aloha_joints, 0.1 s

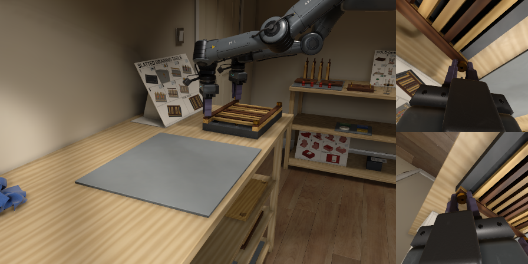R joints 22 -12 -13 63 68 -84 88, 511 -147 78, 0 0 -100, -65 76 0, 23. L joints 42 11 -31 45 -70 -61 -65, 559 179 78, 0 0 -100, -49 87 0, 23. Torso joints 669. Base. Camera 138 1503 469, 31 -89 -32, -94 -33 0
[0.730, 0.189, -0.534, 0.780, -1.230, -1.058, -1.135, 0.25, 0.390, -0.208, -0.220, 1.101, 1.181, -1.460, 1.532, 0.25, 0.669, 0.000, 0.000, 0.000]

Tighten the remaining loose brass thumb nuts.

[0.730, 0.189, -0.535, 0.779, -1.229, -1.058, -1.136, 0.35, 0.389, -0.207, -0.221, 1.101, 1.178, -1.461, 1.527, 0.41, 0.669, 0.000, 0.000, 0.000]
